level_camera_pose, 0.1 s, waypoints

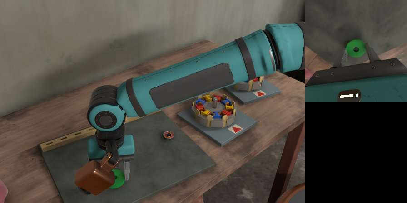R -100 670 613, 0 100 0, 99 0 17, 55. Camera 710, 0 57 82, 100 0 0
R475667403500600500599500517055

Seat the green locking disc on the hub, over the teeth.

R491656419500600500599500517045
